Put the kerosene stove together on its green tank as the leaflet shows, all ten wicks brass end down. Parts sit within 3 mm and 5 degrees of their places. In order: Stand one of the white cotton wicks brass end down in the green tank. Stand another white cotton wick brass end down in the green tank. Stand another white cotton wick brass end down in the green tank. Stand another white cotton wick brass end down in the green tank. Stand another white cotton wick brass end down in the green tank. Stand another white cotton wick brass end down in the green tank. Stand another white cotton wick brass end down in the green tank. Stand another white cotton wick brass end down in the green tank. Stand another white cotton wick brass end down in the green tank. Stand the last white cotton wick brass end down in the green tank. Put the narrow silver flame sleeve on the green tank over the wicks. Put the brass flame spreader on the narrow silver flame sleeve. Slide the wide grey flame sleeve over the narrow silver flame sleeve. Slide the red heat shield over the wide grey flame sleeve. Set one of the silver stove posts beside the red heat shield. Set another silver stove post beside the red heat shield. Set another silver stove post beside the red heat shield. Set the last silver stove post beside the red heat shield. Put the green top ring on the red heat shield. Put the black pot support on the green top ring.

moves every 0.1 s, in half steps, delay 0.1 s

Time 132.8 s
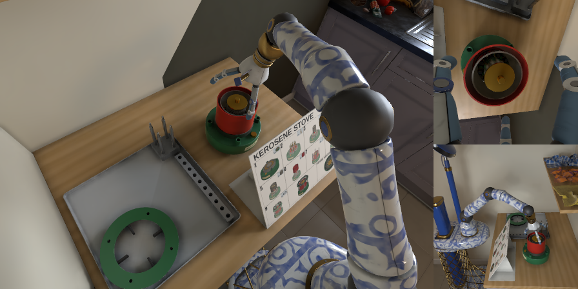C557 R524638387472595510469481593142t500414644i575543644m427543645e556567302

R459490484501494494500t500509502i488494502m510494501
R459494484501494494500i491495501m510494501
R458496482501494494500t500504500i490494500m510494500
R459498484501494494500t500505500i490494500m510494500
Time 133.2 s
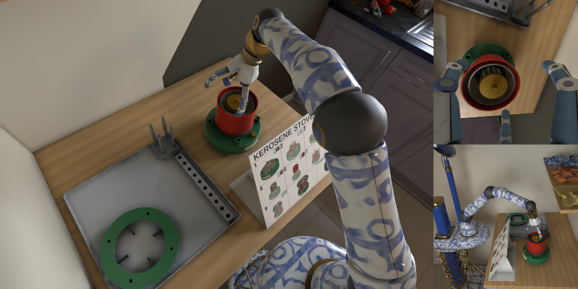C557 R517636383475596509464482592132t500423647i564537647m438536647e552568300

R458500482501492494500t500509500i490494500m510494500
R458500482499492493500t500510500i490494500m510494500
R456500483499492493500t500510500i490494500m510494500
R456502483499492493500t500508500i490494500m510494500
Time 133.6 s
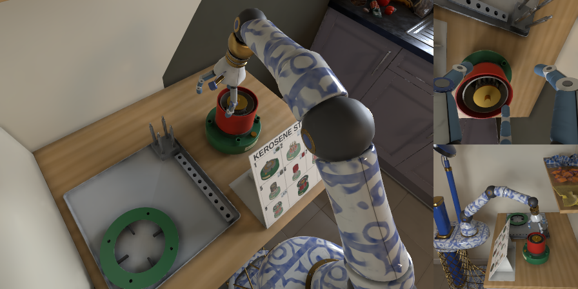C557 R508636379479598508458484589106t500433647i551530647m450529647e547569298

R458504482499492493500t500508500i490494500m510494500
R459504484501492494500t500509500i490494500m511494500
R459504484501492494500t500510500i490494500m511494500
R458502482498490494500t500510500i490494500m511494500
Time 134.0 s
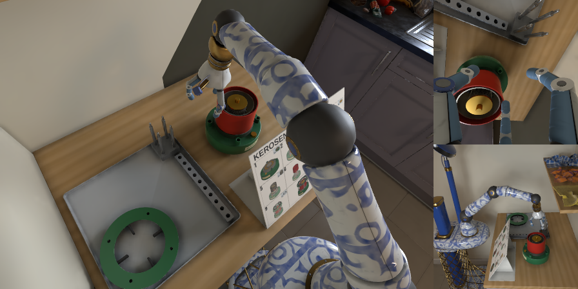C557 R499637376484598507452486587081t500444647i539523647m462522647e542572298

R458502482498490494500t500509500i490494500m511494500
R459506484499492493500t500511500i489494500m511494500
R459506484499492493500t500512500i489494500m511494500
R458506482501492494500t500512500i489494500m511494500
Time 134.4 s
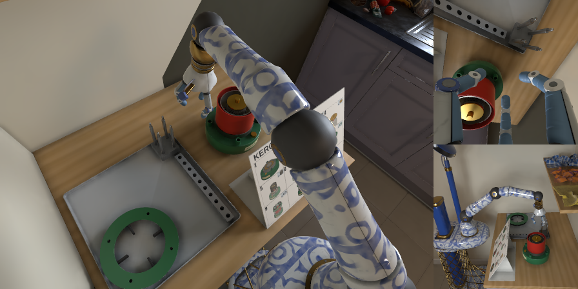C557 R490638372489599505446489583053t500457647i527516647m475515647e537578299

R458506482499492496500t500513500i490494500m505497500
R459506484498494494500t500513500i495497500m504497500
R459510484498494494500t500513500i496498500
R459514484499494496500t500502499i497498499m503498499
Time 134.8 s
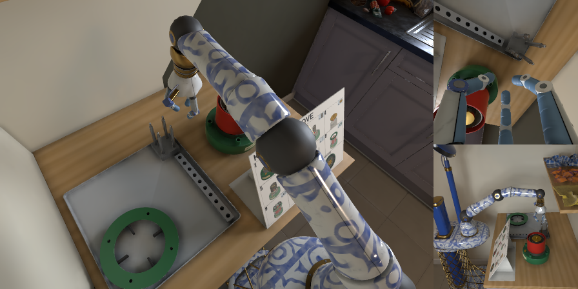C557 R481640368493600504441493581029t500473647i518510647m482510647e532585300

R464518483500494497500t500506497i490494495m510494495
R466522486499494496500t500505500i499500500m501500500
R475526491t500506499i495497498m505497498
R488532497t500510496i489494494m511494494
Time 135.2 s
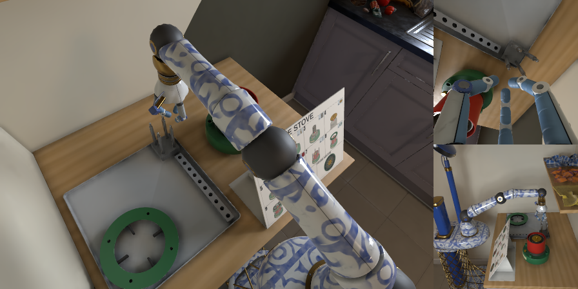C557 R473644364497600504437495578016t500480646i512507645m488507645e528594302

R498522497t500501500i503502501m496502501
Rt500498502i507504503m493504503
R500500500
hold
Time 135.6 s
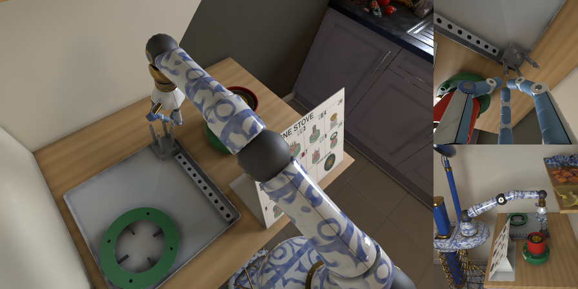C557 R472648364496600503437495578017t500482646i513508645m486508646e528593301

hold
R498514497
R495532497
R495544497
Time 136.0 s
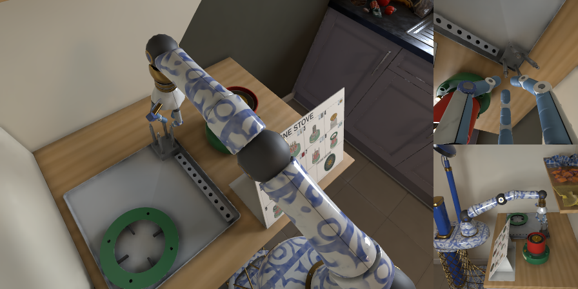C557 R472650364496600503437495578021t500481647i516509646m484509646e527593300

R498548497t500503500i498499500m502499500e487502487
R499542498t500505500i496498500m504498500
R499532498t500505500
R500518500t500505500i496498500m504498500
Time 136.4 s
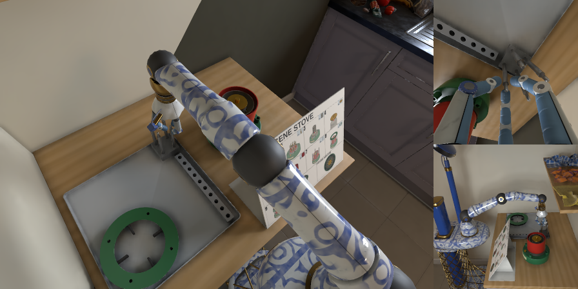C557 R471659363496600503437495578015t500485647i514508647m486508647e525594299

Rt500504500i496497500m504498500
R500500500t500504498i495497497m506497497
Rt500509495i488493493m512493493
Rt500513492i483491488m517490488
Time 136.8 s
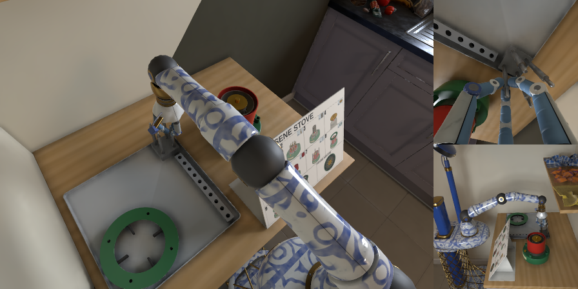C557 R471661363496600503437495578008t500488646i511506646m489506646e525594299

hold
Rt500513493i483491489
Rm516491489
R500488500
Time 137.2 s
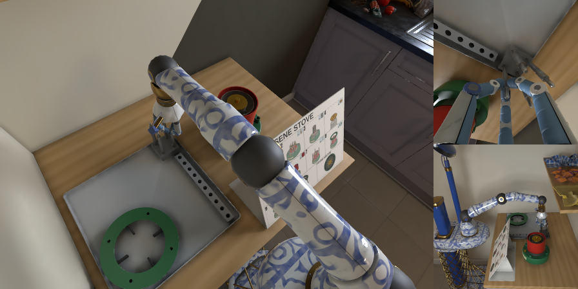C557 R471661363496600503437495578006t500490645i510506645m490506645e525594299

R500470500
R503454500500498500500
R503446500
R507438499500496500500
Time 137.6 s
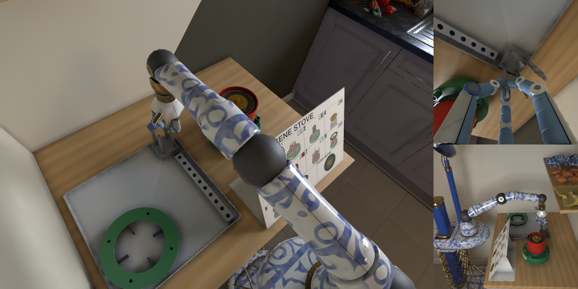C557 R471652363496600504437495577006t500490645i510506645m490506645e526593299

R514428499500494500500
R533420497500490500500
R553416496499488498500
R570420496499486498500
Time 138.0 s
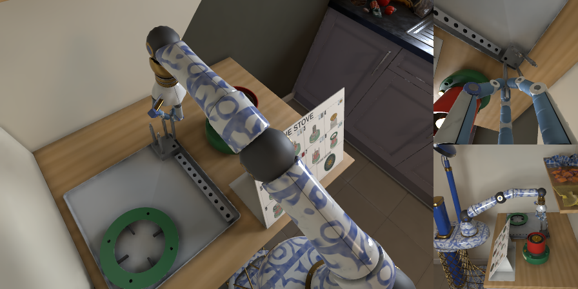C557 R476638363496600504432495573006t500490645i510506645m490506645e531584298

R580428495500484500500
R589436496500482500500
R592442501499480498500
R595448507500480497500
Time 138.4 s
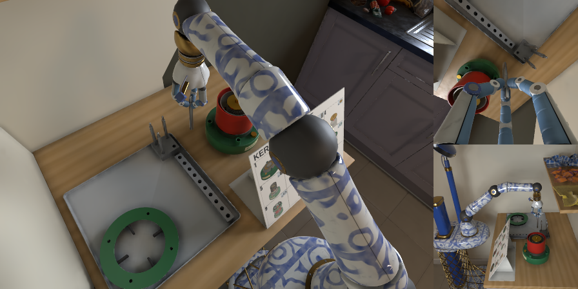C557 R494623363495600503424494564006t500490645i510506645m490506645e541568292

R596452509500480497500
R599454509499478498500
R598456512499478498500
R600458513500478500500
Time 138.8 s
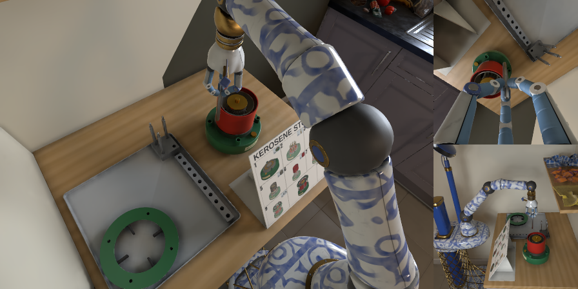C557 R515613365495600502414495551006t500490645i510506645m490506645e552560290

R600458513500478500500e537482499
R599458519499478498500
R595460524499478498500
R593460534500478500500
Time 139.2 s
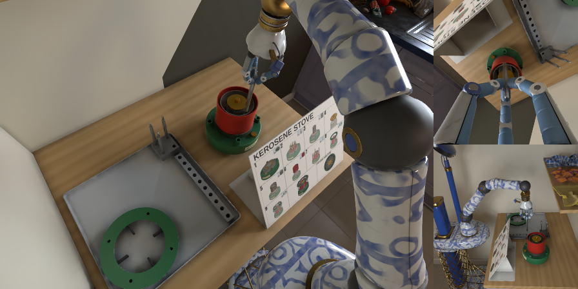C557 R537604369495600501407495536006t500490645i510506645m490506645e561558292

R586458547500478500500
R560478563502478499500
R521512578506480501500
R494550571504480502500
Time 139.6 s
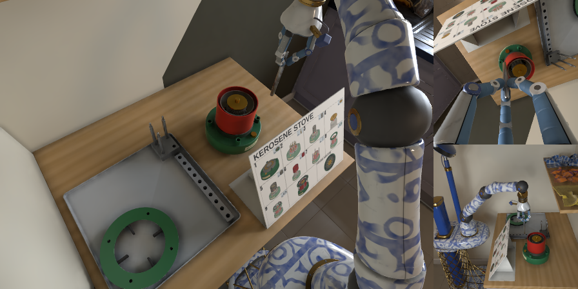C557 R552598380495600501402495520006t500490645i510506645m490506645e567570309

R489584547499482498500
R491602527496484498500
R493606513498484501500
R495606507501486502500i483492490m516490490
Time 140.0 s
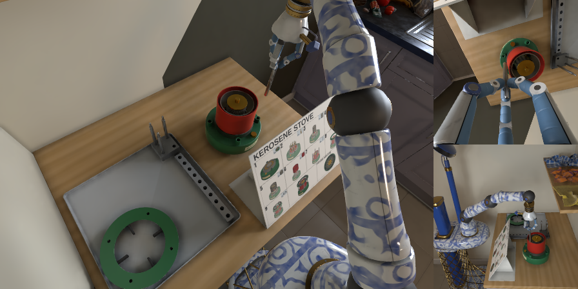C557 R550619390495600499400495505006t500490645i510506645m490506645e566575313

R497600502502488499500
R496584501502490499500
R497562500
R500536500
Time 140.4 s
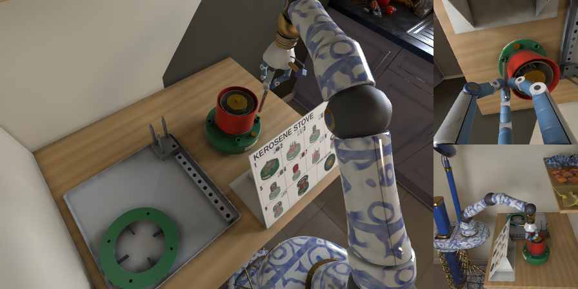C557 R549636390495600499400495498006t500490645i510506645m490506646e564574311

hold
R500502500
hold
hold
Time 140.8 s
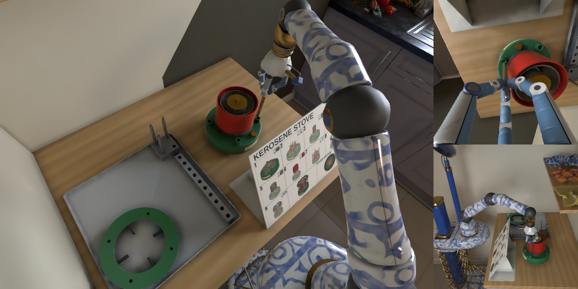C557 R549639390495600499400495498006t500490645i510506645m490506646e563574311

R500498500500498500500
hold
hold
R502500499
